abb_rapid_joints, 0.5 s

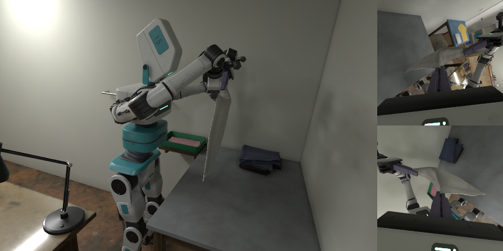R joints 114 41 -74 74 -39 95 40, 441 -102 554, -12 73 -67, 20 -65 -74, 3. L joints 101 42 -51 85 -56 95 51, 442 103 553, 4 -74 -67, -21 -67 72, 3. Torso joints 403. Base. Camera 664 -1104 751, -30 90 -32, 94 33 6
T_ROB_R: MoveAbsJ [113.9,41.0,-73.6,74.4,-39.0,94.9,39.7], vmax, fine, tool0;
T_ROB_R: g_MoveTo 3.1;
T_ROB_L: MoveAbsJ [101.2,41.8,-50.8,85.5,-56.4,94.9,51.5], vmax, fine, tool0;
T_ROB_L: g_MoveTo 3.2;
Set_torso [402.6];
Set_base [0.0,0.0,0.0];

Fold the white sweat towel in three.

T_ROB_R: MoveAbsJ [110.4,43.8,-76.1,79.0,-38.8,91.4,37.8], vmax, fine, tool0;
T_ROB_R: g_MoveTo 0.0;
T_ROB_L: MoveAbsJ [96.2,44.0,-51.6,89.7,-56.9,92.2,50.6], vmax, fine, tool0;
T_ROB_L: g_MoveTo 3.5;
Set_torso [403.5];
Set_base [-0.1,0.0,0.0];
